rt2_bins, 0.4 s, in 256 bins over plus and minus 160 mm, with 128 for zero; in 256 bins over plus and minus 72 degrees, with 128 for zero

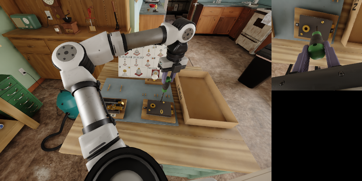R 599 -253 272, 1 0 -100, 4 -100 0, 31. Base. Camera 248 -17 614, 67 -14 -73, -21 -98 0

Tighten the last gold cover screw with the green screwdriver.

0 132 111 128 128 128 200 204 128 128 128
